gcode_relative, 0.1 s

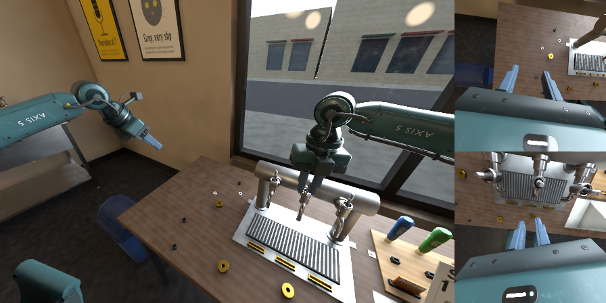R 459 -101 318, -1 -1 -100, 10 -100 1, 20. L 501 396 364, 50 -19 -84, -38 -93 -1, 48. Base. Head 15 30. Camera 117 24 606, 83 23 -51, 26 -96 0

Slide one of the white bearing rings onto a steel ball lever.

M100 (base) -1.8 -8.6 0.0
